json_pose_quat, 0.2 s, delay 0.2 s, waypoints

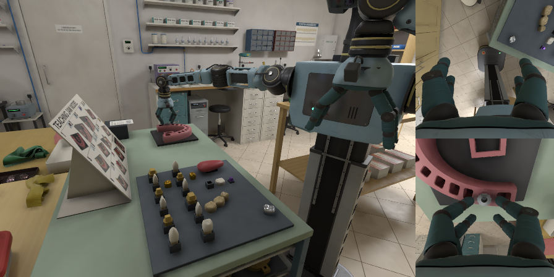R 238 -789 64, -3 -6 -100, 91 -41 -1, 34, tips 18 -25 131, 19 25 131, -19 24 131, -19 -24 131. L 398 105 280, 0 0 -100, 0 -100 0, 112, tips 19 66 131, 19 -66 131, -19 -66 131, -19 66 131. Base. Camera 868 197 418, -64 -67 -37, -72 69 0
{"right": {"position": [0.238, -0.789, 0.064], "rotation": [0.015, 0.839, 0.543, -0.030], "gripper": 0.034, "thumb": [0.018, -0.025, 0.131], "index": [0.019, 0.025, 0.131], "middle": [-0.019, 0.024, 0.131], "ring": [-0.019, -0.024, 0.131]}, "left": {"position": [0.398, 0.105, 0.280], "rotation": [0.001, -1.000, 0.000, 0.001], "gripper": 0.112, "thumb": [0.019, 0.066, 0.131], "index": [0.019, -0.066, 0.131], "middle": [-0.019, -0.066, 0.131], "ring": [-0.019, 0.066, 0.131]}, "base": [0.000, 0.000, 0.000]}

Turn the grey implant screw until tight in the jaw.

{"right": {"position": [0.257, -0.787, 0.064], "rotation": [0.029, 0.492, 0.870, -0.016], "gripper": 0.035, "thumb": [0.018, -0.026, 0.132], "ring": [-0.019, -0.025, 0.131]}, "left": {"position": [0.398, 0.106, 0.280], "rotation": [0.000, -1.000, 0.000, 0.000]}, "base": [0.001, 0.001, 0.000]}
